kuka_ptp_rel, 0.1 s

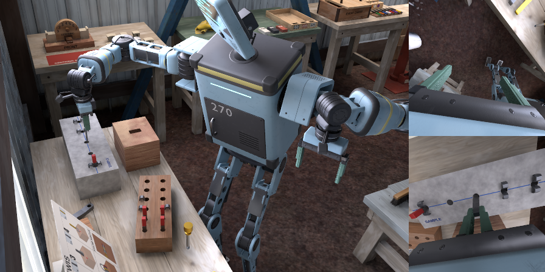R joints 103 88 -89 106 -91 87 -132, 378 -519 189, 0 0 -100, -50 -87 0, 13. L joints 33 101 10 128 -65 103 -139, 290 405 361, 0 0 -100, 0 -100 0, 110. Torso joints 474. Base. Camera 1240 649 1095, -68 -47 -56, -58 81 3

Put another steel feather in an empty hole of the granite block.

R: PTP_REL {A1 -0.90, A2 -0.15, A3 -0.44, A4 -0.20, A5 -0.38, A6 -1.27, A7 -0.02}
R: GRIP(0.5)
L: PTP_REL {A1 -0.15, A2 0.11, A3 0.07, A4 -0.03, A5 0.03, A6 -0.12, A7 -0.03}
